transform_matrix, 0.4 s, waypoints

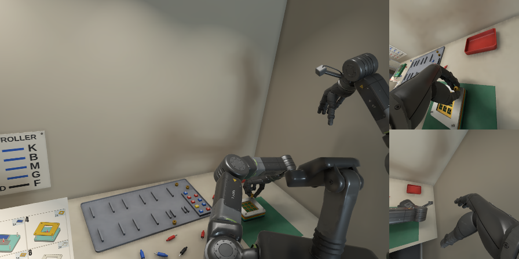R 545 -87 1293, 0 0 -100, 100 -1 0, 96, tips 15 -12 123, 21 106 124, 4 106 125, -13 107 122, -28 104 102. L 632 91 859, -1 3 -100, -33 -94 -3, 7, tips 15 -34 124, 24 -55 126, 6 -55 125, -10 -43 56, -22 -42 51. Base. Camera -459 280 1599, 92 8 -39, 14 -99 10
right matrix: 0.006 1.000 0.003 0.545 1.000 -0.006 0.001 -0.087 0.001 0.003 -1.000 1.293; gripper: 0.096; thumb: 0.015 -0.012 0.123; index: 0.021 0.106 0.124; middle: 0.004 0.106 0.125; ring: -0.013 0.107 0.122; little: -0.028 0.104 0.102
left matrix: 0.943 -0.333 -0.007 0.632 -0.333 -0.942 0.033 0.091 -0.018 -0.029 -0.999 0.859; gripper: 0.007; thumb: 0.015 -0.034 0.124; index: 0.024 -0.055 0.126; middle: 0.006 -0.055 0.125; ring: -0.010 -0.043 0.056; little: -0.022 -0.042 0.051
base: 0.000 0.000 0.000

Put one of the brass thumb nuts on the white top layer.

right matrix: 0.006 1.000 0.002 0.545 1.000 -0.006 0.000 -0.087 0.000 0.002 -1.000 1.293
left matrix: 0.881 -0.473 -0.014 0.632 -0.472 -0.881 0.040 0.090 -0.031 -0.029 -0.999 0.852; gripper: 0.000; thumb: 0.017 -0.046 0.121; index: 0.022 -0.047 0.122; middle: 0.006 -0.051 0.123; ring: -0.010 -0.044 0.056
